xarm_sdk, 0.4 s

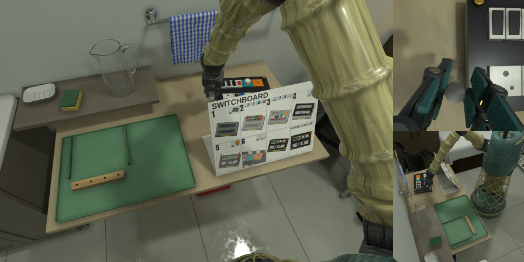R 694 -559 93, 11 -28 -95, -94 -35 0, 27. Base. Camera 367 64 800, 31 -47 -82, -83 -55 0
arm.set_servo_cartesian([693.8, -559.2, 92.9, -179.7, -17.5, -69.8])
arm.set_gripper_position(202)
base.move(0.0, 0.0, 0.0)

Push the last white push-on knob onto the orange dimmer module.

arm.set_servo_cartesian([641.3, -648.0, 106.4, -179.9, -17.5, -79.8])
arm.set_gripper_position(112)
base.move(0.0, 0.1, 0.0)
